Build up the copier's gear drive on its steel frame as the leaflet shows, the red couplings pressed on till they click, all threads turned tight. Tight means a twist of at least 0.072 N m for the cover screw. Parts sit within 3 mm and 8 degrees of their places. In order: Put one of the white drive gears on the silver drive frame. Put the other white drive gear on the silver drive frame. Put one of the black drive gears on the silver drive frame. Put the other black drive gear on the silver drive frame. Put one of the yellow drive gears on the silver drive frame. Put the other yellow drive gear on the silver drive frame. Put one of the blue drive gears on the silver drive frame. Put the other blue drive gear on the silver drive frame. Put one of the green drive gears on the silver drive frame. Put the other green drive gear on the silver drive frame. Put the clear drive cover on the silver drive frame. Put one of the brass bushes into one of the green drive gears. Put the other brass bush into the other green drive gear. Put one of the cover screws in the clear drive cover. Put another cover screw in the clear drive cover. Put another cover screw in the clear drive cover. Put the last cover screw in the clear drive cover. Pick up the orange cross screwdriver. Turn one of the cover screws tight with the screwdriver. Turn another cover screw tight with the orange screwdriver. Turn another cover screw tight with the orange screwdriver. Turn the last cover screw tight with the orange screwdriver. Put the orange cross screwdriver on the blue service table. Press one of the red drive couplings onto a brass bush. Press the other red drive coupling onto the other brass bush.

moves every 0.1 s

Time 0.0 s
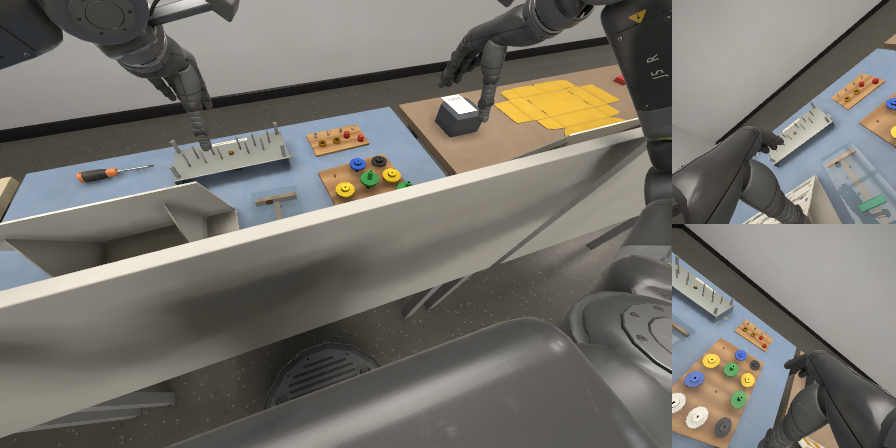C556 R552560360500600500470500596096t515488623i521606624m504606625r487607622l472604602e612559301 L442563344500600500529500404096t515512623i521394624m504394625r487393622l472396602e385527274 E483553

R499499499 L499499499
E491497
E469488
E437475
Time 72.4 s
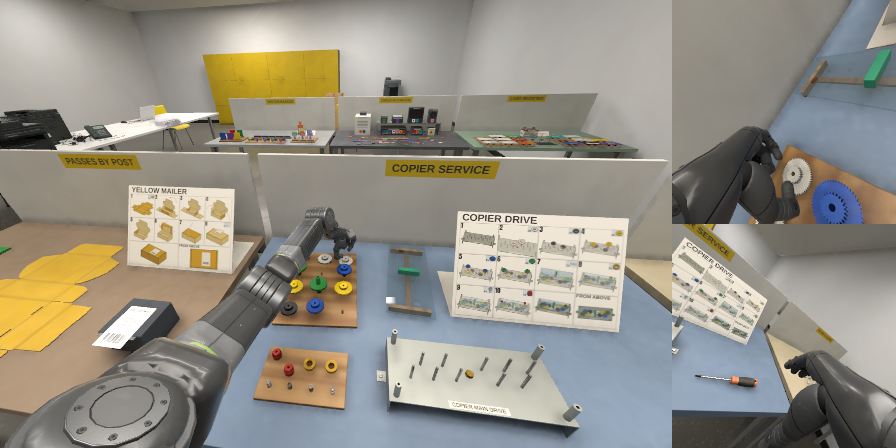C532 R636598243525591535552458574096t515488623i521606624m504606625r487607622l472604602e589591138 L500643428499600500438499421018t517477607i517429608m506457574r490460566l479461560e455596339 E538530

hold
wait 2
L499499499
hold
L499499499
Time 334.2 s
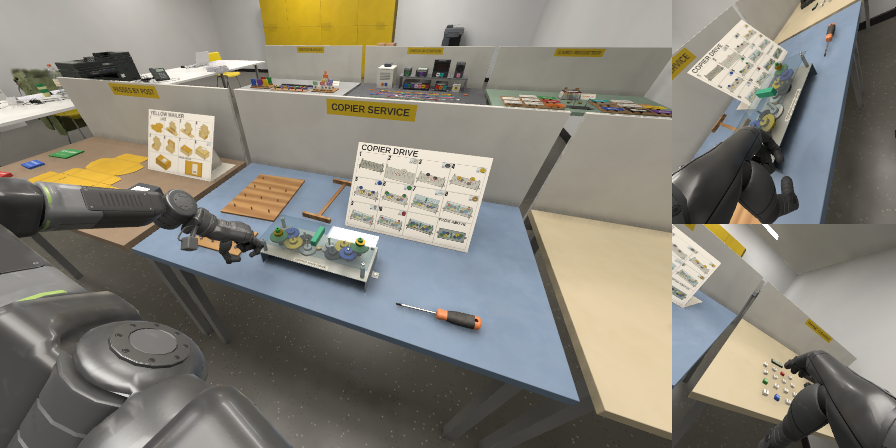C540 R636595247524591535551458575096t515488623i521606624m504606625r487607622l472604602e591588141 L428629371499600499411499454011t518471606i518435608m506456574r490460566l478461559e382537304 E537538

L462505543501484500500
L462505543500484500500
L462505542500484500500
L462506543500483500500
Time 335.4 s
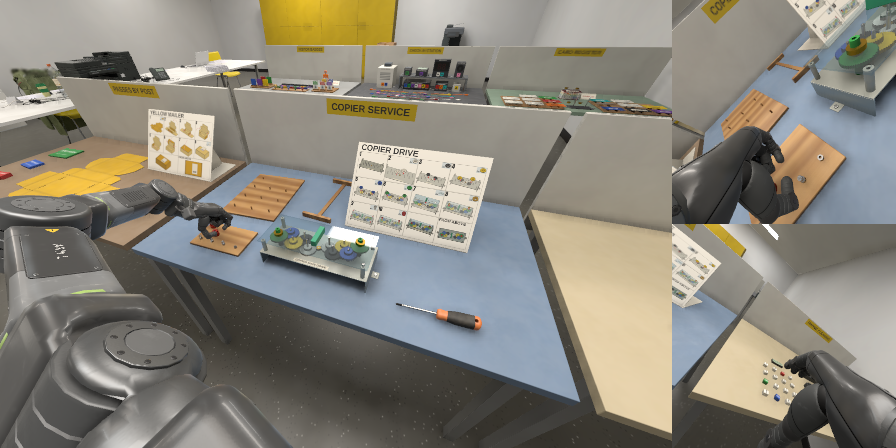C540 R636595247524591535551458575096t515488623i521606624m504606625r487607622l472604602e591588141 L396637406501600500441500419011t518471606i518435608m506456574r490460566l478461559e389559319 E537538

hold
hold
L501499500
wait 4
L503498500
hold
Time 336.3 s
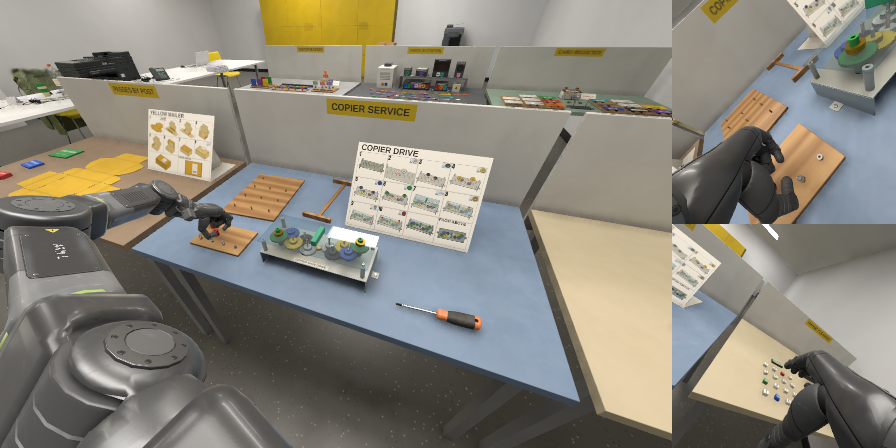C540 R636595247524591535551458575096t515488623i521606624m504606625r487607622l472604602e591588141 L396637406501600500441500419011t518471606i518435608m506456574r490460566l478461559e389559319 E537538

hold
hold
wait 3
L501509499
L500518498500500501500
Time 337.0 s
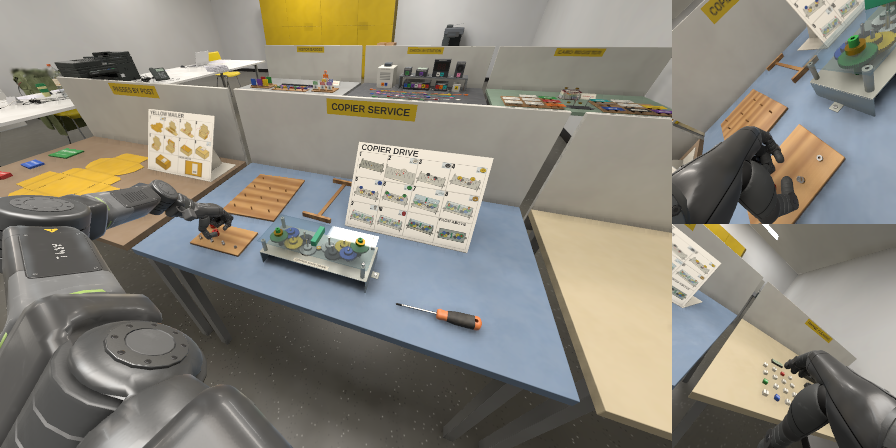C540 R636595247524591535551458575096t515488623i521606624m504606625r487607622l472604602e591588141 L397638406501600500441500419011t518471606i518435608m506456574r490460566l478461559e389559319 E537538

L501520498
L501515500
L501510500
L501506500
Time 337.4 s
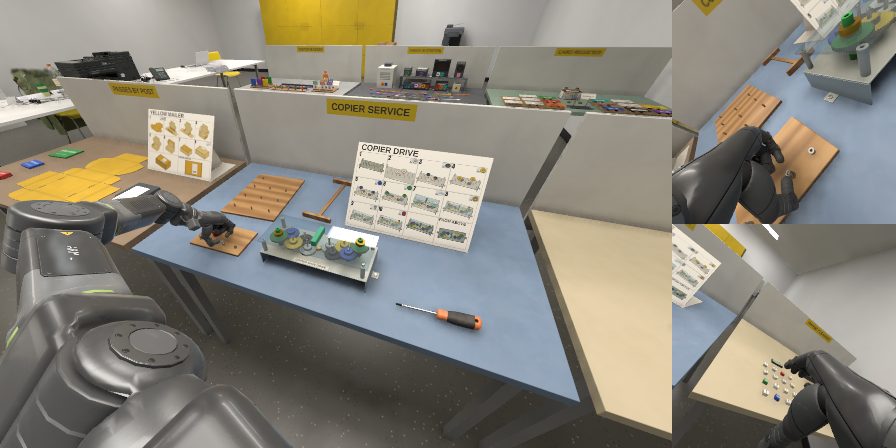C540 R636595247524591535551458575096t515488623i521606624m504606625r487607622l472604602e591588141 L396645405500600500441500419011t518471606i518435608m506456574r490460566l478461559e391562320 E537538

L502503501
hold
L501500500
hold
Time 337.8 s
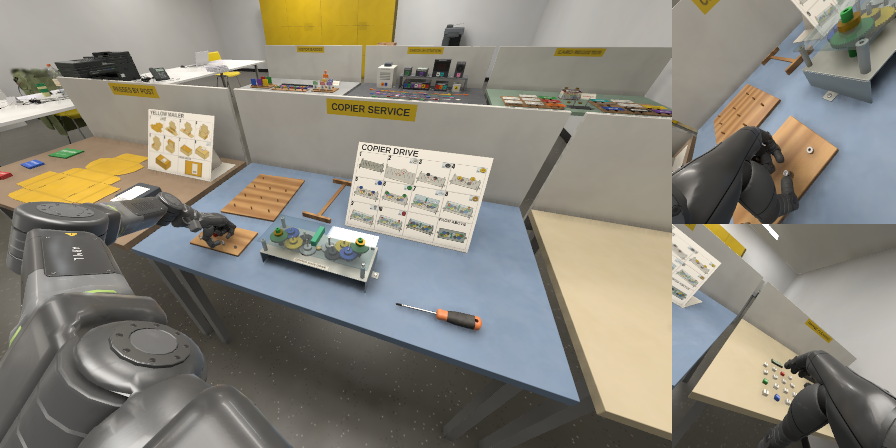C540 R636595247524591535551458575096t515488623i521606624m504606625r487607622l472604602e591588141 L397646405500600500441500419011t518471606i518435608m506456574r490460566l478461559e391563320 E537538

Lt499496500i500506500
hold
Lt500497500i501506500
Lt501498500i501506500
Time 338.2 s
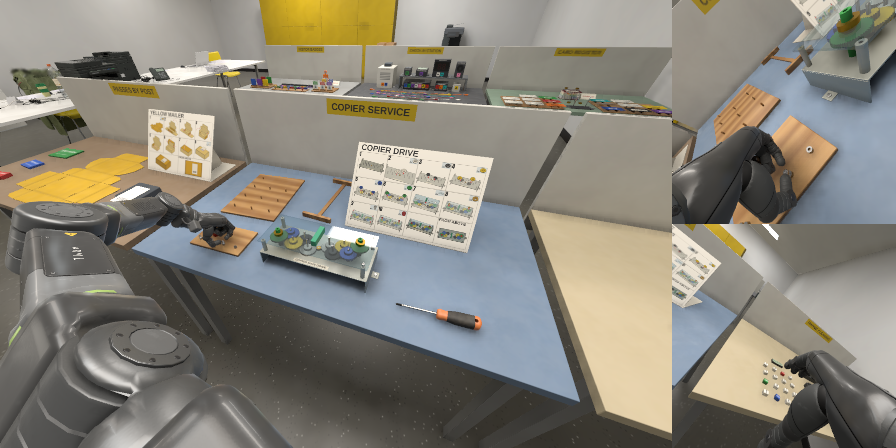C540 R636595247524591535551458575096t515488623i521606624m504606625r487607622l472604602e591588141 L396646405500600500441500419004t517468607i518440608m506457574r490460566l478461559e391563320 E537538

Li501506500
Lt500498500i501506499
Lt499497500i500505499
Lt499500500i500501500
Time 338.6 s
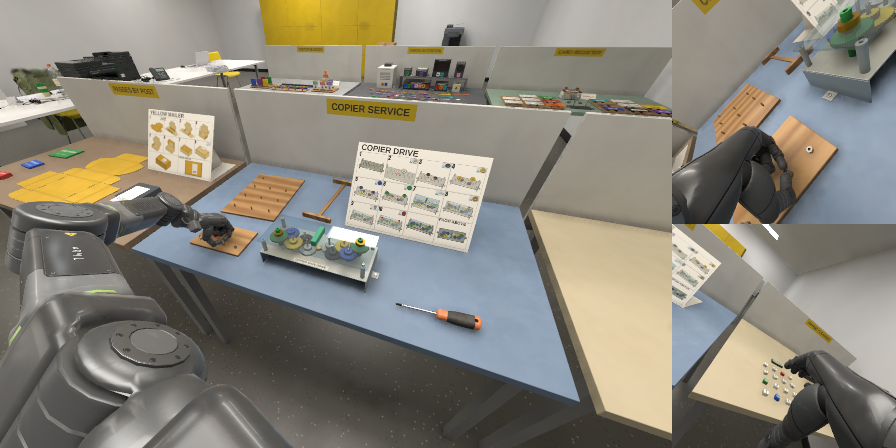C540 R636595247524591535551458575096t515488623i521606624m504606625r487607622l472604602e591588141 L396646405500600500441500419000t518466607i519446608m506457574r490460566l478461559e391563320 E537538

Lt500499498i500502498
Lt501497497i501504497m500500497r500500497l501500497
Lt501497498
Lt501496498i501505498m500500497r500500497
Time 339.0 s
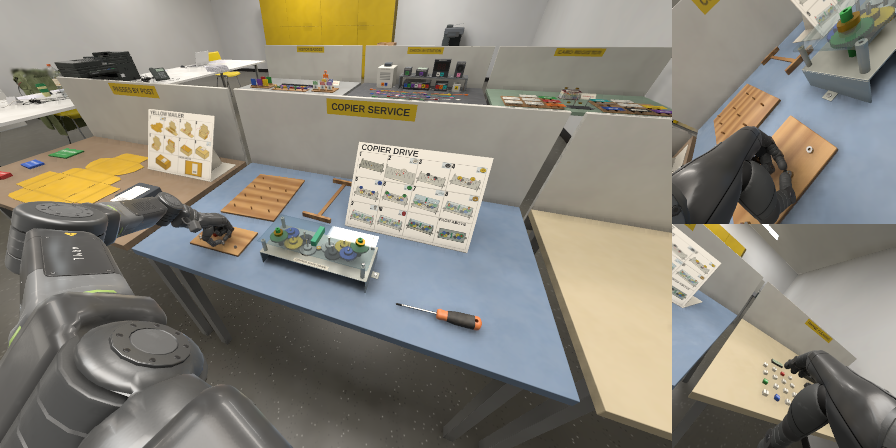C540 R636595247524591535551458575096t515488623i521606624m504606625r487607622l472604602e591588141 L396646405500600500441500419000t518466606i519446608m506456572r490460563l479461557e391563320 E537538

Lm500500497r500500497l501499498
Lm500500497l501499498
Lt500496498m500500497r500500497l500500498
L501499501m500500497l500500498
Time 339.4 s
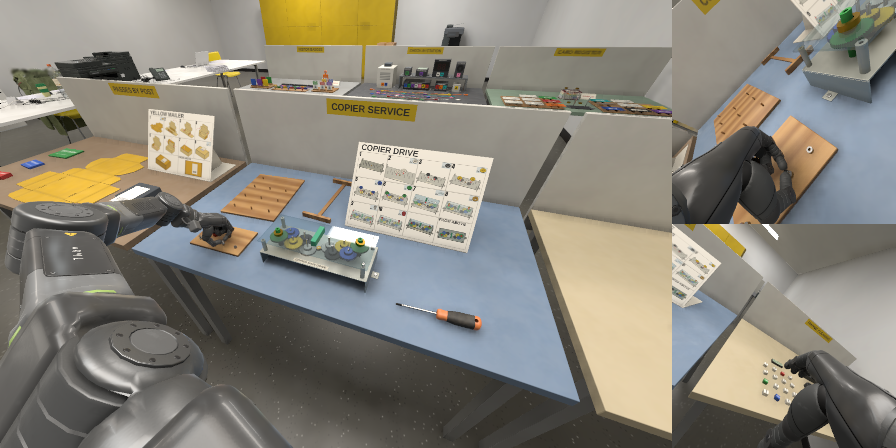C540 R636595247524591535551458575096t515488623i521606624m504606625r487607622l472604602e591588141 L396646405500600500441500419000t518466606i519447608m506456568r491460560l479460555e391563320 E537538

L501497501
L501494501m500499498r499499498l500499499
L501490500
L502487500
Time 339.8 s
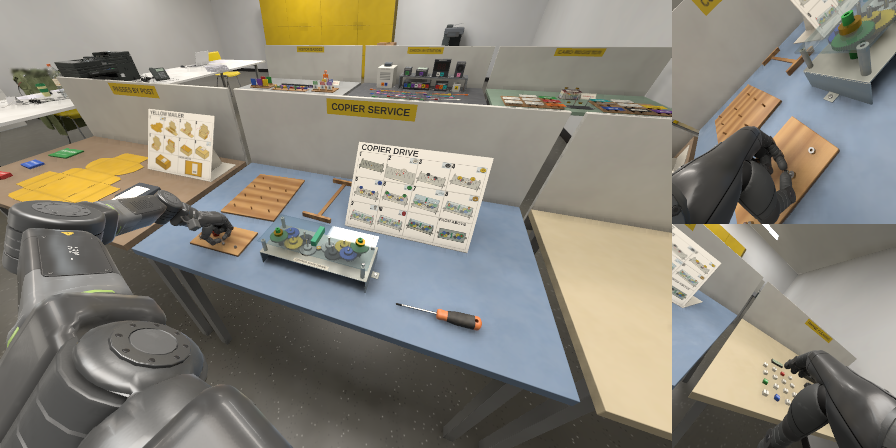C540 R636595247524591535551458575096t515488623i521606624m504606625r487607622l472604602e591588141 L396644405500600500441500419000t518466606i519447608m506455565r490459558l479460553e390562320 E537538

L502486500
L501487500m500500499r500498499l500499499
L501492500
hold
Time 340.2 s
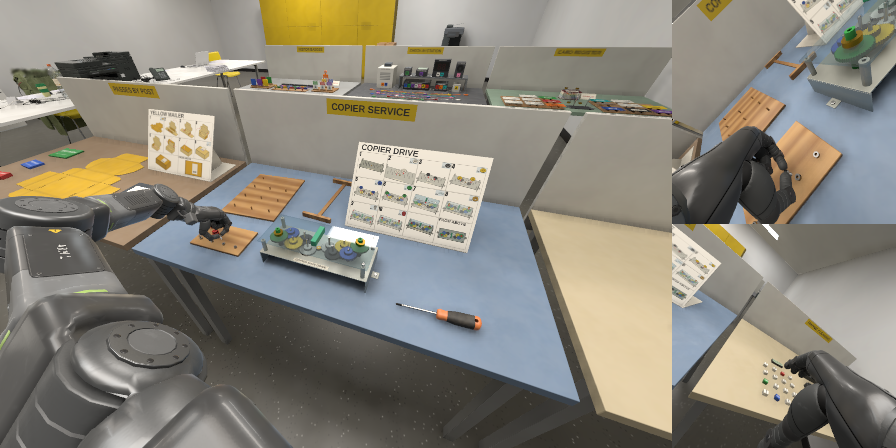C540 R636595247524591535551458575096t515488623i521606624m504606625r487607622l472604602e591588141 L396640405500600500441500419000t518466606i519447608m506455564r490458557l478459552e389559319 E537538

hold
L501494500
L501487500
L501476500
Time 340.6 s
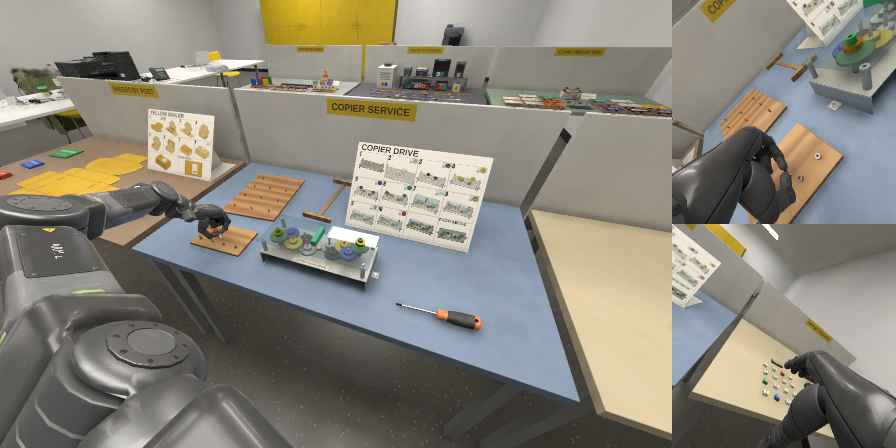C540 R636595247524591535551458575096t515488623i521606624m504606625r487607622l472604602e591588141 L396637405500600500441500419000t518466606i519447608m506455564r490457557l478459552e389558318 E537538

L502469500
L505467501
L510469501
L523478502
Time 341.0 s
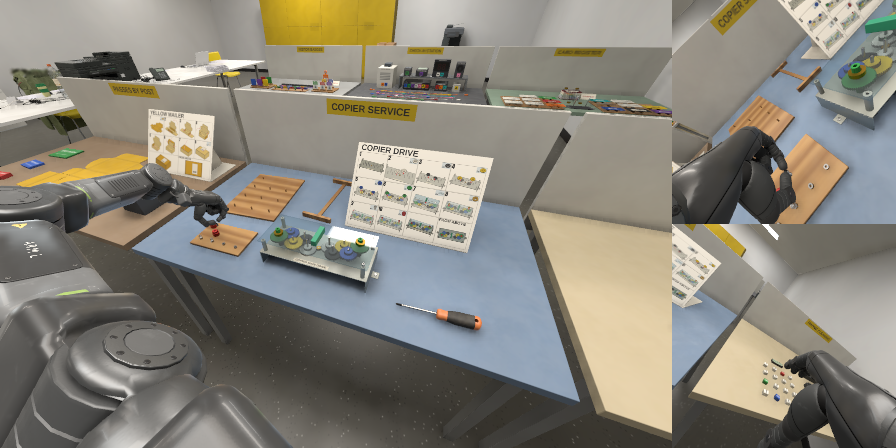C540 R636595247524591535551458575096t515488623i521606624m504606625r487607622l472604602e591588141 L399624405500600500441500419000t518466606i519447608m506455564r490457557l478459552e386553315 E537538

L538487503
L548494504500500501500
L554497505
L556498505
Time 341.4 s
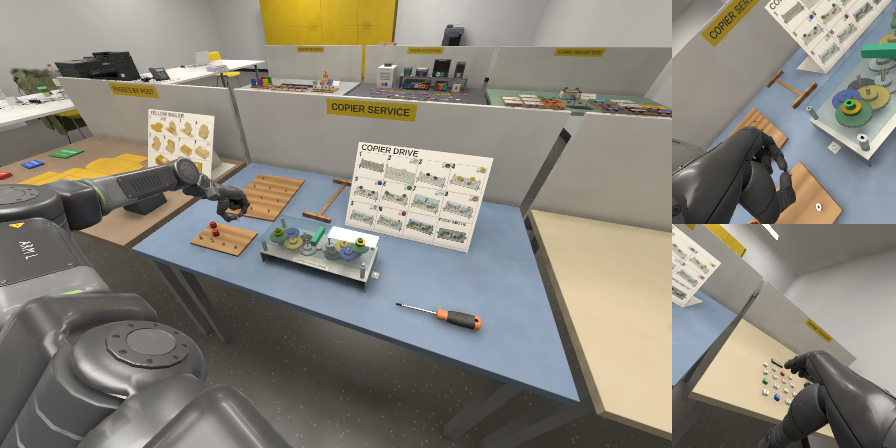C540 R636595247524591535551458575096t515488623i521606624m504606625r487607622l472604602e591588141 L418622407499600500441499419000t518466606i519447608m506455564r490457557l478459552e387553316 E537538

L556498505
L556498504
L555498504
L556498504500500501500
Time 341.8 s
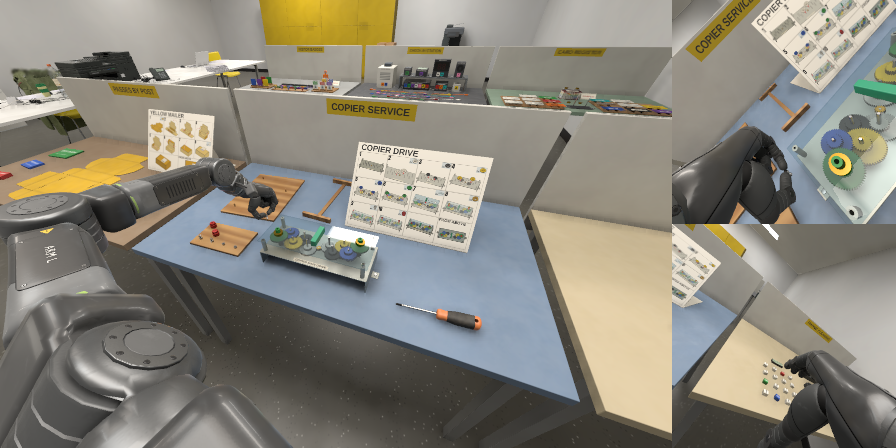C540 R636595247524591535551458575096t515488623i521606624m504606625r487607622l472604602e591588141 L441621408499600500441499419000t518466606i519447608m506455564r490457557l478459552e391559321 E537538

L556499505
L556499504
L554498501
L554497495501500501500
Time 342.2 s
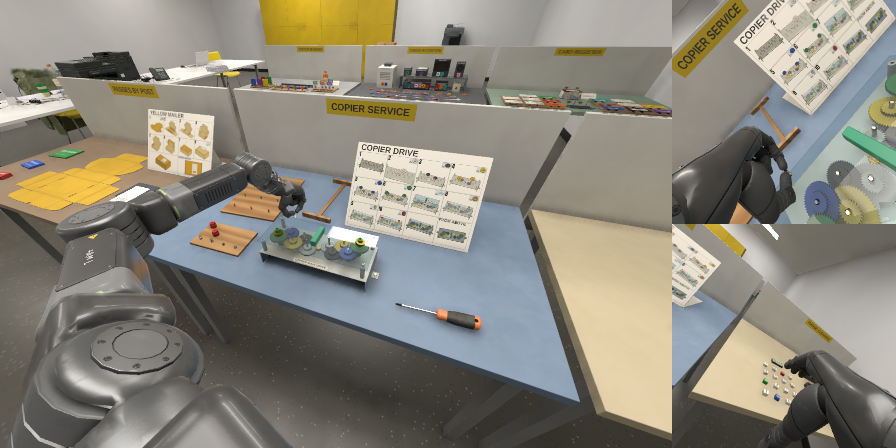C540 R636595247524591535551458575096t515488623i521606624m504606625r487607622l472604602e591588141 L463621409498600500441499419000t518466606i519447608m506455564r490457557l478459552e400569328 E537538

L553498488
L552499483500500501500
L551498480
L551498480
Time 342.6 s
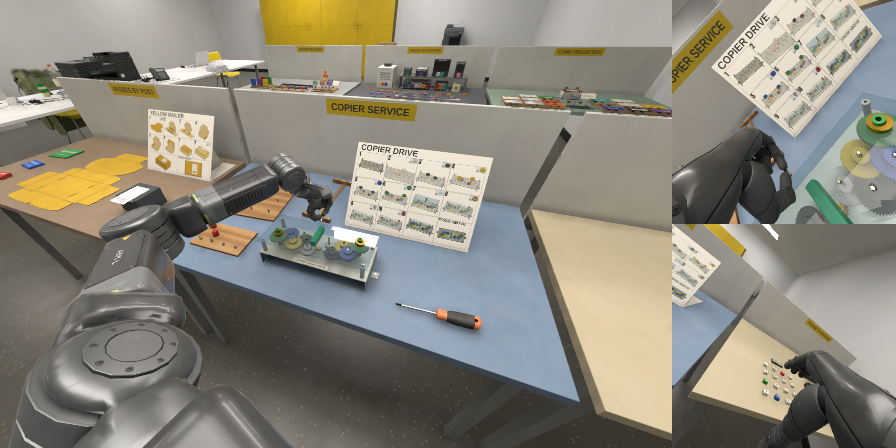C540 R636595247524591535551458575096t515488623i521606624m504606625r487607622l472604602e590588141 L484620402497600501441499419000t518466606i519447608m506455564r490457557l478459552e408575333 E537538

L552498480500500501500
L552498480
L552498480
L551498479500500501500e535509512
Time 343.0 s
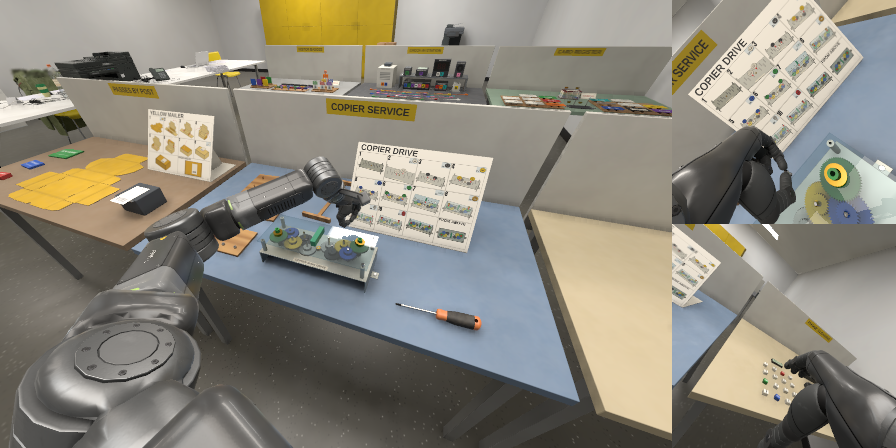C540 R636595247524591535551458575096t515488623i521606624m504606625r487607622l472604602e590588141 L505619394496600501441498419000t518466606i519447608m506455564r490457557l478459552e421581338 E537538

L548499480e536507511
L540500484
L529502489
L514504495
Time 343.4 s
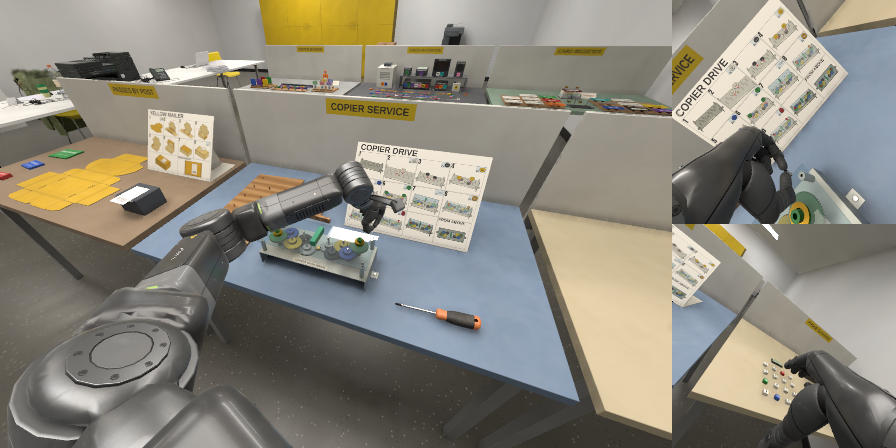C540 R636595247524591535551458575096t515488623i521606624m504606625r487607622l472604602e590588141 L520620388495600501441498419000t518466606i519447608m506455564r490457557l478459552e433583342 E537538

L505505498
L499505500
hold
hold
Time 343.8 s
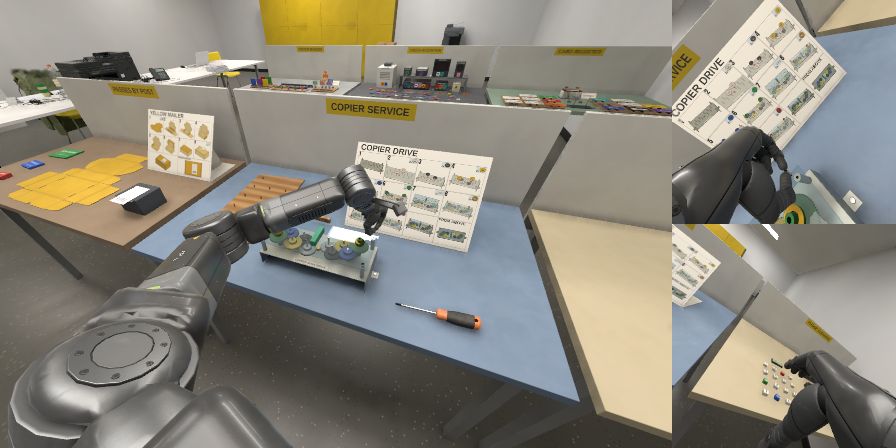C540 R636595247524591535551458575096t515488623i521606624m504606625r487607622l472604602e590588141 L520621387495600501441498419000t518466606i519447608m506455564r490457557l478459552e434584342 E537538

L500500500
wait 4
L499499500
L498499500
L498500500
hold
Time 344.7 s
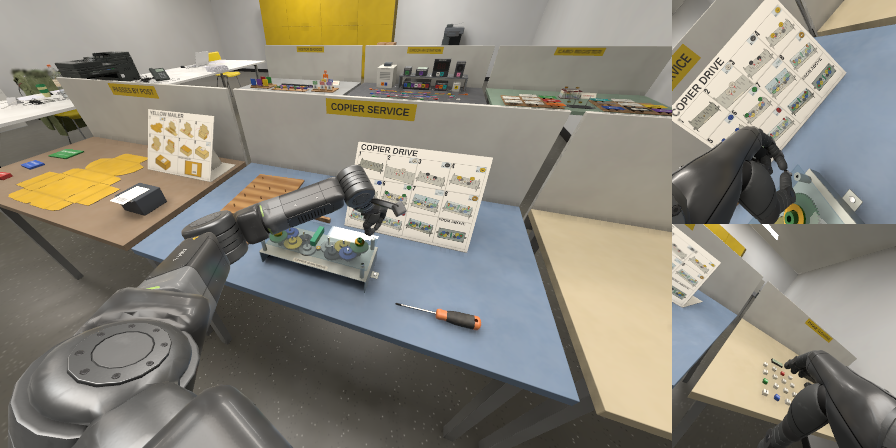C540 R636595247524591535551458575096t515488623i521606624m504606625r487607622l472604602e590588141 L520622387495600501441498419000t518466606i519447608m506455564r490457557l478459552e434584342 E537538

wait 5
L499500500
L499501499500500499500
L499503499
L500503499
